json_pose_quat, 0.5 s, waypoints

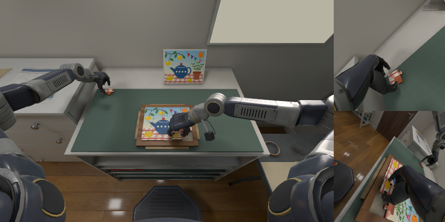R 376 -47 49, 0 3 -100, 2 100 3, 27, tips 15 16 125, 15 74 126, 7 43 69, -10 41 61, -21 40 55. L 682 357 48, 2 -1 -100, -99 16 -3, 32, tips 15 -14 125, 15 -79 125, 6 -43 74, -10 -40 66, -22 -39 59. Base. Head 0 54. Camera 107 1 606, 59 0 -81, 0 -100 0
{"right": {"position": [0.376, -0.047, 0.049], "rotation": [0.002, -0.008, -1.000, -0.013], "gripper": 0.027, "thumb": [0.015, 0.016, 0.125], "index": [0.015, 0.074, 0.126], "middle": [0.007, 0.043, 0.069], "ring": [-0.010, 0.041, 0.061], "little": [-0.021, 0.040, 0.055]}, "left": {"position": [0.682, 0.357, 0.048], "rotation": [0.007, -0.646, 0.763, -0.011], "gripper": 0.032, "thumb": [0.015, -0.014, 0.125], "index": [0.015, -0.079, 0.125], "middle": [0.006, -0.043, 0.074], "ring": [-0.010, -0.040, 0.066], "little": [-0.022, -0.039, 0.059]}, "base": [0.000, 0.000, 0.000], "head": [-0.002, 0.943]}

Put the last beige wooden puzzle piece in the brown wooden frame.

{"right": {"position": [0.377, -0.047, 0.046], "rotation": [0.003, -0.012, -1.000, -0.013], "gripper": 0.013, "thumb": [0.016, 0.022, 0.124], "index": [0.016, 0.069, 0.125]}, "left": {"position": [0.683, 0.359, 0.026], "thumb": [0.015, -0.014, 0.124], "index": [0.015, -0.078, 0.125], "little": [-0.021, -0.039, 0.059]}}
